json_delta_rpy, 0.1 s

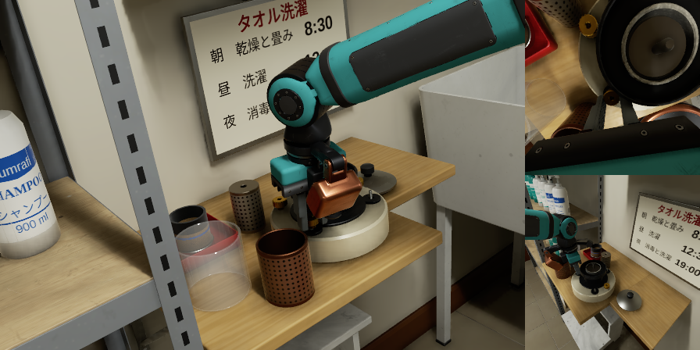R 664 139 77, 13 -4 -99, -30 -96 0, 25. Camera 59 667 518, 74 -54 -40, -64 -75 -16

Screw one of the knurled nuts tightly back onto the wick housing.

{"arm": {"position": {"x": 0.3, "y": 0.6, "z": -0.1}, "rotation": {"roll": 0.0, "pitch": 0.0, "yaw": -10.5}, "grip": 0.12}}
